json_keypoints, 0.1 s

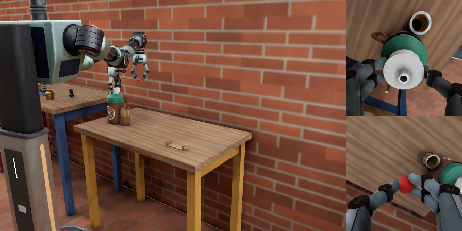R 668 -97 298, 0 0 -100, -35 94 0, 13, tips 0 -15 145, 12 15 145, -12 16 145. L 657 92 219, 0 0 -100, -98 -18 0, 51, tips 0 34 145, 12 -34 146, -12 -33 146. Base. Camera -943 -1101 623, 86 42 -28, 44 -90 -1
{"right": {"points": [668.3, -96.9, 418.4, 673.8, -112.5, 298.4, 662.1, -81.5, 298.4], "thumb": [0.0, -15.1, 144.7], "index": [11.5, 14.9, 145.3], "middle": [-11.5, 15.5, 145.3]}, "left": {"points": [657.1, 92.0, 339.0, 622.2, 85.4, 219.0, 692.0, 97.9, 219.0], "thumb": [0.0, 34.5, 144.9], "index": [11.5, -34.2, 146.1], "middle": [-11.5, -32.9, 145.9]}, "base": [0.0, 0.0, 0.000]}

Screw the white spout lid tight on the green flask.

{"right": {"points": [668.7, -97.1, 418.2, 671.8, -106.6, 298.2, 664.8, -87.8, 298.2], "thumb": [0.0, 3.6, 136.3], "index": [11.5, -0.8, 138.6], "middle": [-11.5, -1.9, 137.7]}, "left": {"points": [657.2, 90.9, 335.7, 630.2, 98.9, 215.7, 683.7, 82.3, 215.7], "thumb": [0.0, 10.7, 138.9], "index": [11.5, -14.7, 142.3], "middle": [-11.5, -14.5, 142.1]}, "base": [0.1, 0.0, 0.000]}
